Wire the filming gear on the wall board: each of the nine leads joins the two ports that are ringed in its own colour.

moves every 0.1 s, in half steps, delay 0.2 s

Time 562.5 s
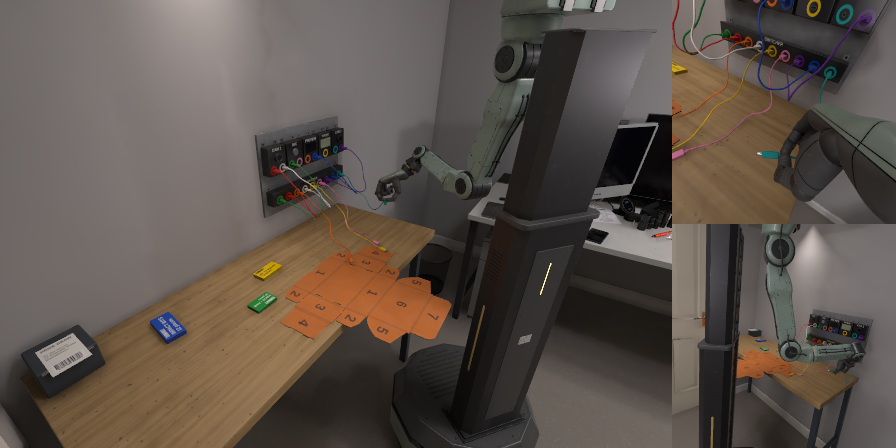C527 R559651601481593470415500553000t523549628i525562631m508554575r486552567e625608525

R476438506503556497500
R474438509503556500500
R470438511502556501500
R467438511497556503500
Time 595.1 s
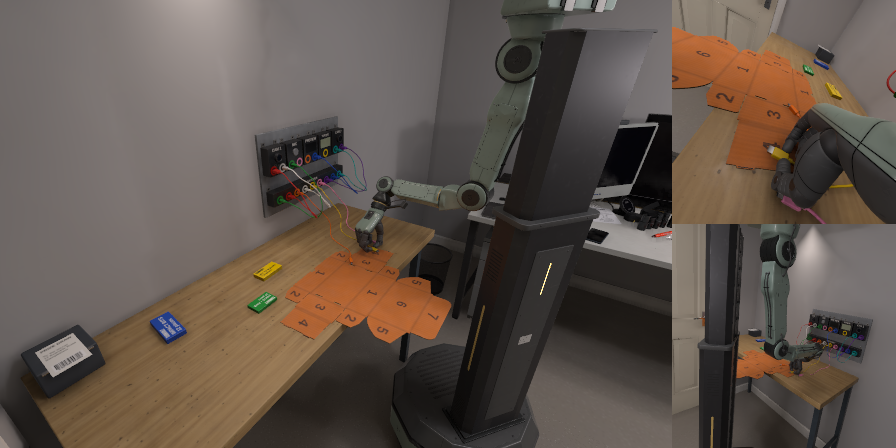C527 R539678536510598486420500440002t522540628i524570630m508552583r486548573e621609513

R503508500500502500500i506473481m500500496r500501497
R500500503500512500500
R496492507500524497500m500501497r500501497
R495482512501532498500
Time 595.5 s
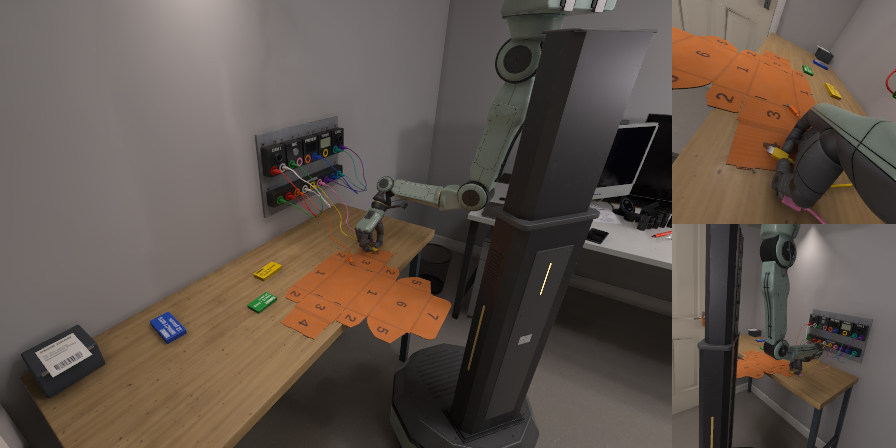C527 R539678536509598485418499443002t522540628i525570631m508552579r486550570e622610512

R494472513500538500500t504526484i505475482m500501498r500501498
R494466516500542500500t504523487i505477484m500501498r500502499
R494462522500544500500t505526484i505475481
R495454533497548500500t505528482i506473479
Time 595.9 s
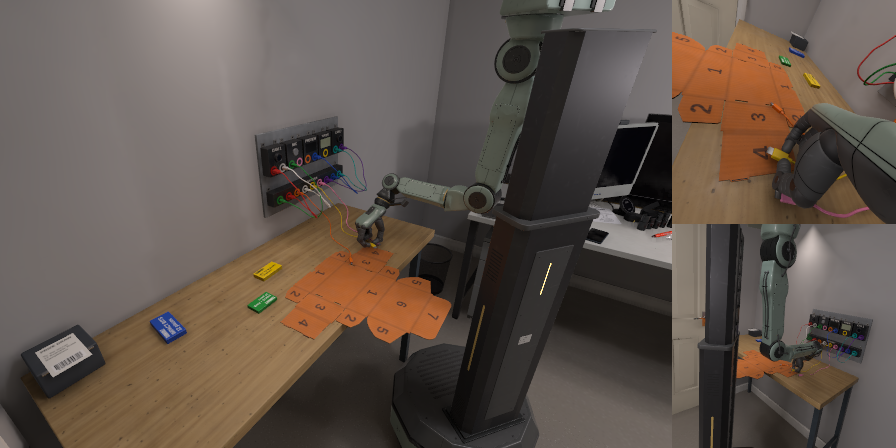C527 R538672539506598483405500468002t521540628i525570631m508553576r486551568e627610508

R496446541494554500500
R496444544494556500500
R496444544494556500500
R497444543494556500500
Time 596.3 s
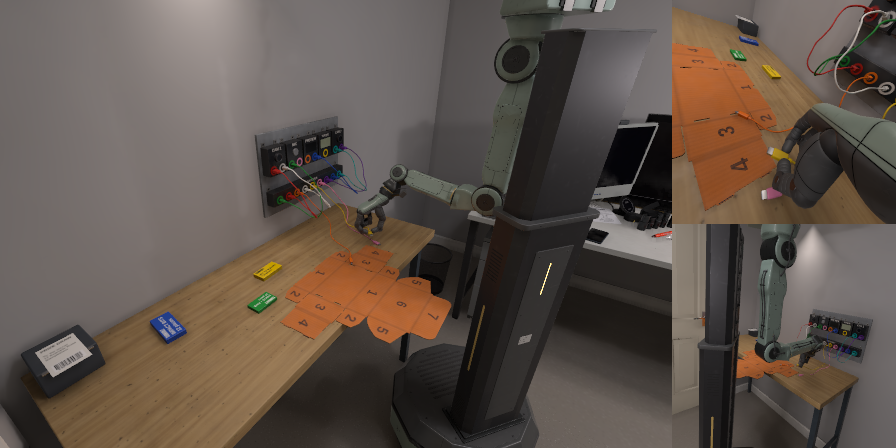C527 R536661547498598479400500507002t521540628i525570631m508554575r486552567e631610504

R495444543496556502500
R495444543496556502500
R495444543496556502500
R495446543495556503500
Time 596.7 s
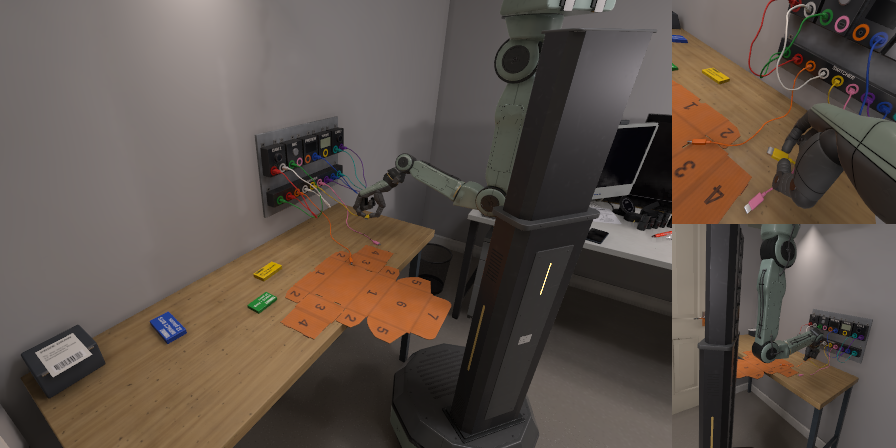C527 R535648557487597478413500549002t521540628i525570631m508554575r486552567e633610502

R492446543496556505500
R489444546496556505500
R485444548496556505500
R484444549498556506500
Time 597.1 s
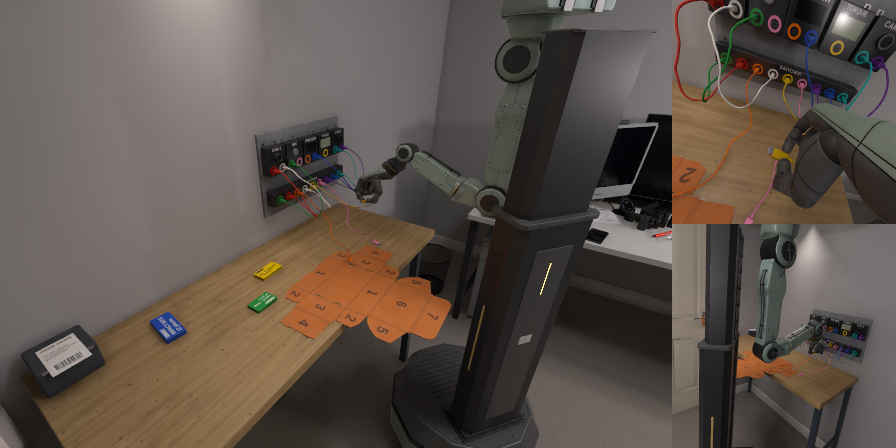C527 R533636567475595482441500581002t521540628i525570631m508554575r486552567e631610504

R482444551498556506500
R481444550498556506500
R479444548500556506500
R480444551500556506500
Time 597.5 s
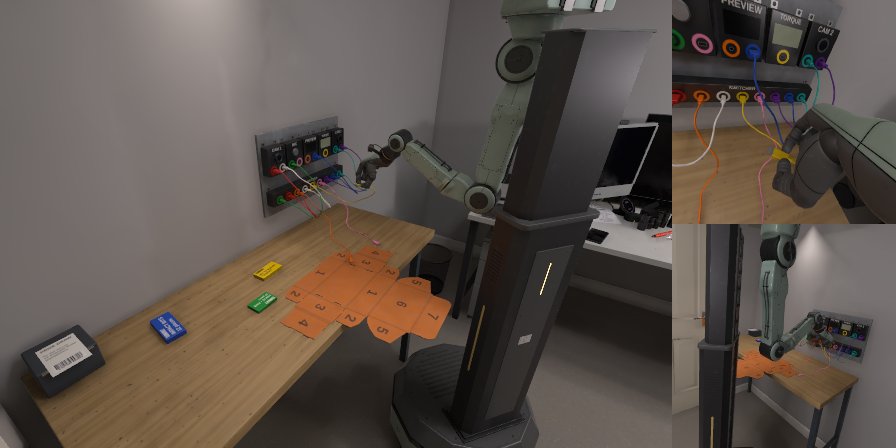C527 R529623579465593493481501598002t521540628i525570631m508554575r486552567e622610511

R480444551500556506500t506528482
R478446550502554507500
R475448550502554507500
R465460552502550504500
